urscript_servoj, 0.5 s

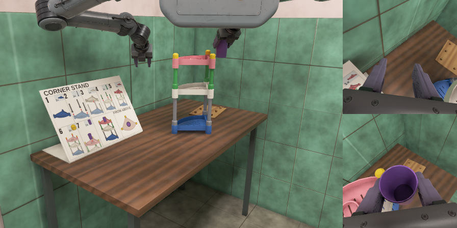R joints 89 41 -100 124 -51 -50 -41, 534 -82 1137, 74 23 -63, 30 -95 0, 60. L joints 19 70 -44 132 -33 -61 -72, 465 298 1047, 73 8 -68, 11 -99 0, 50. Torso joints 622. Base. Camera -915 75 1245, 95 6 -31, 6 -100 1
servoj([1.5619, 0.7146, -1.7377, 2.1569, -0.8916, -0.8703, -0.7166]) # right
rq_move(94) # right
servoj([0.3395, 1.2192, -0.7685, 2.3085, -0.5763, -1.0727, -1.2618]) # left
rq_move(120) # left
set_torso([0.622])
set_base([0.000, 0.000, 0.0000])

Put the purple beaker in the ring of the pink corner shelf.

servoj([1.6250, 0.4723, -1.6378, 2.2034, -1.1210, -0.8089, -0.5180]) # right
rq_move(119) # right
servoj([0.3408, 1.2197, -0.7652, 2.3105, -0.5868, -1.0721, -1.2533]) # left
